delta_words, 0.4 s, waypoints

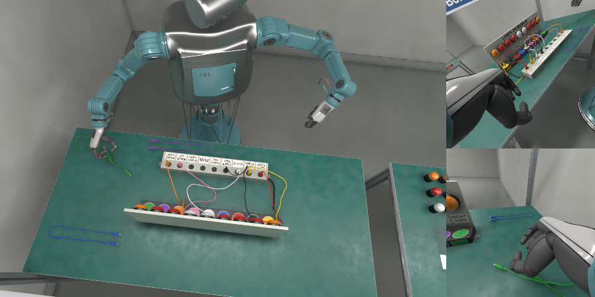R -473 1164 490, 45 79 -40, -67 0 -75, 10, tips 18 29 106, 17 65 108, 7 44 74. L 431 1104 650, -23 96 12, 48 0 88, 10, tips 18 -29 106, 18 -64 107, 7 -44 75. Base. Camera 1293, 3 91 41, 100 -3 0

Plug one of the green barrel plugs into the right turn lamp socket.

R right 14 down 105 near 9 tipaway 0 close 1t500500500i500500500m500500500 L right 0 open 1t500500501i500500500m500500500 B500500500
